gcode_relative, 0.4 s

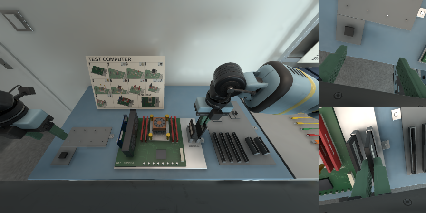R 420 -183 140, 0 0 -100, 0 -100 0, 6. L 339 375 177, 0 -1 -100, 0 -100 1, 78. Base. Head 0 50. Camera 182 0 522, 64 0 -77, 0 -100 0

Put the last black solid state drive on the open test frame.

T1 G91 G1 X0.2 Y0.0 Z-31.4 A0.0 B0.0 C0.0 S0.0
